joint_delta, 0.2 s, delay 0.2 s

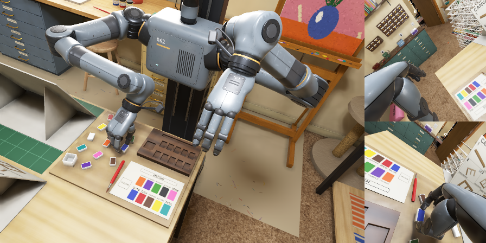R joints 76 46 -67 113 -130 94 -88, 487 -4 42, 0 1 -100, 98 -20 0, 13, tips 17 26 123, 25 67 125, 6 44 71, -13 40 63. L joints 67 84 -24 115 86 -96 46, 538 279 344, 0 0 -100, -100 0 0, 96, tips 17 13 122, 29 -106 123, 6 -107 125, -18 -107 121. Torso joints 568. Camera 949 338 742, -68 -21 -70, -42 90 14

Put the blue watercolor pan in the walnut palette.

R555368500435513554530487t501506499i500494499m500500495r500500496 L503499500498500497500500 T498
